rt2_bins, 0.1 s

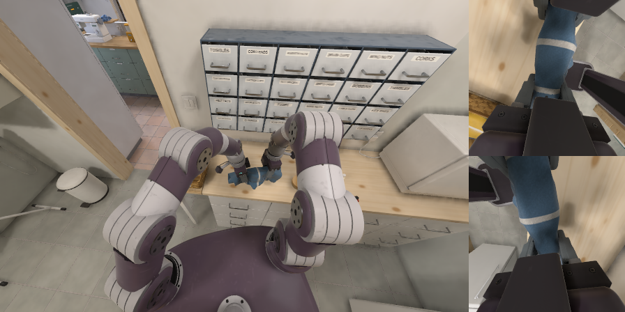R 401 -261 169, 0 7 -100, 100 -1 0, 44. L 401 -140 171, 0 -24 -97, -100 0 0, 46. Base. Head -11 52. Camera 17 -18 829, 61 -12 -78, -20 -98 0

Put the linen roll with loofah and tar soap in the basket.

0 128 128 128 128 128 128 144 128 128 128 128 128 128 138 128 128 129 128 128
